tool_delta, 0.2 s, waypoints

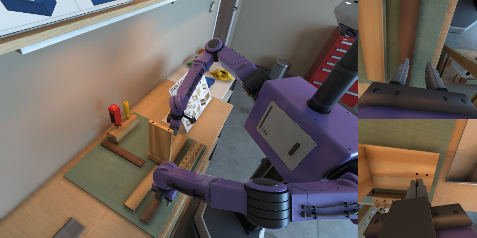R 48 774 684, 0 100 0, 20 0 98, 6. L 9 811 332, 0 100 0, 86 0 -51, 40. Base. Camera 874, 6 70 71, 100 -9 0

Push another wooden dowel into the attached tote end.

R502500503500501500494 L500500500 B500500500
